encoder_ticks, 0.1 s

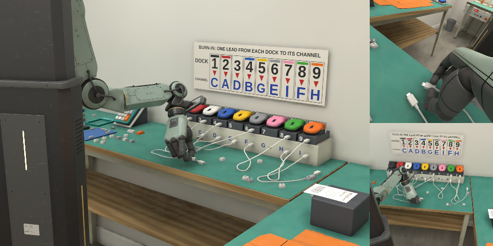R joints 41 6 83 -36 -109 147, 268 -362 19, -2 -35 -94, -99 13 -3, 0, tips 22 42 128, 24 70 131, 8 53 77, -14 50 68. Torso joints 735. Base. Camera -1298 -672 552, 95 20 -24, 21 -98 0
2519,2119,2998,1639,811,3725,0,22,42,128,24,70,131,8,53,77,-14,50,68,735,0,0,2048

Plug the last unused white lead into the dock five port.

2504,2128,3003,1613,842,3657,0,23,50,125,26,61,126,8,54,76,-14,51,67,735,0,0,2048
